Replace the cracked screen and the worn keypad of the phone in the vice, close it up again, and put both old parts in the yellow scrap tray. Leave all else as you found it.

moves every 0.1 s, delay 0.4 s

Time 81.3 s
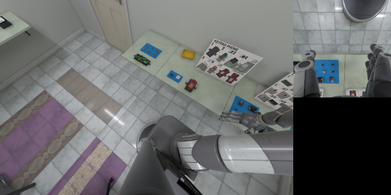C569 R661685269501600500423500564152t500408676i530590678m500590678r470590678e605537245 E539569

hold
B501500504
B503500516
B507500531
R499500502 B510500545
B512501556
B514501565
R500500501 B515501569
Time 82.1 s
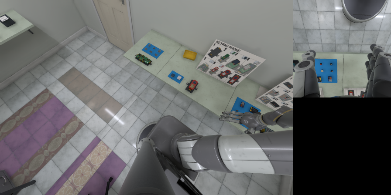C569 R661685270501600501423500564152t500408676i530590678m500590678r470590678e605537245 E539569

R500500501 B515501571
B515501568
B514501562
B511501553
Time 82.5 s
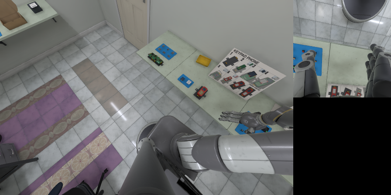C569 R661685270501600501423500564152t500408676i530590678m500590678r470590678e605537245 E539569

B508501541
B506500526
R500500498 B503500512
R501500498 B507500502
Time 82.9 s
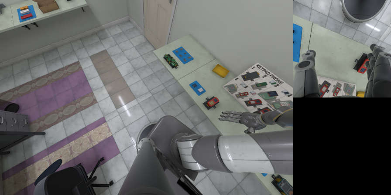C569 R661685270500600500423500564152t500408676i530590678m500590678r470590678e605537245 E539569

B519500499
B534500499
B545500499
B553500499
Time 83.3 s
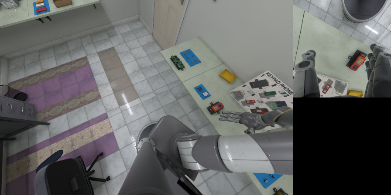C569 R661685269501600500423500564152t500408676i530590678m500590678r470590678e605537245 E539569

B557500499
B558500499
B554500499
B546500499
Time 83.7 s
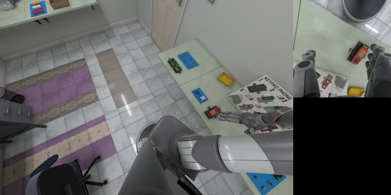C569 R661685269501600500423500564152t500408676i530590678m500590678r470590678e605537245 E539569

B534500499
B520500500
hold
hold
